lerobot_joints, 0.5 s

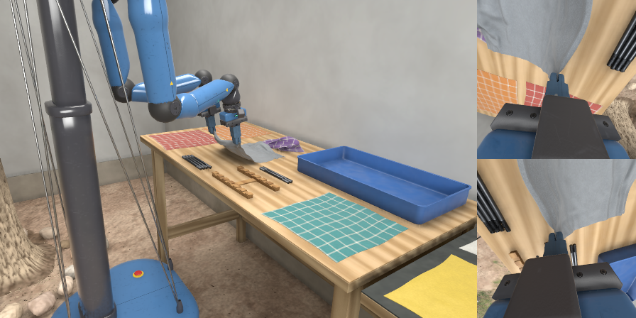R joints -21 1 103 -3 -95 -69, 452 -86 101, 17 0 -99, 99 0 17, 2. L joints -17 -1 105 -4 -94 -73, 451 114 102, 17 1 -98, -98 0 -17, 2. Torso joints 781. Base. Camera -265 -1200 478, 52 79 -32, 84 -54 1
{"right_j1.pos": -21.2, "right_j2.pos": 0.7, "right_j3.pos": 102.8, "right_j4.pos": -3.5, "right_j5.pos": -94.5, "right_j6.pos": -69.2, "right_grip.pos": 2, "left_j1.pos": -17.3, "left_j2.pos": -1.0, "left_j3.pos": 104.8, "left_j4.pos": -3.6, "left_j5.pos": -94.4, "left_j6.pos": -73.3, "left_grip.pos": 2, "t1.pos": 781.1, "forward.pos": 0.0, "left.pos": 0.0, "turn_left.pos": 0.0}

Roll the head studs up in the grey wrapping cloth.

{"right_j1.pos": -22.1, "right_j2.pos": -1.9, "right_j3.pos": 100.1, "right_j4.pos": -2.0, "right_j5.pos": -93.4, "right_j6.pos": -68.0, "right_grip.pos": 6, "left_j1.pos": -18.0, "left_j2.pos": -3.5, "left_j3.pos": 102.0, "left_j4.pos": -2.1, "left_j5.pos": -93.2, "left_j6.pos": -72.3, "left_grip.pos": 0, "t1.pos": 781.1, "forward.pos": 0.1, "left.pos": 0.1, "turn_left.pos": 0.0}
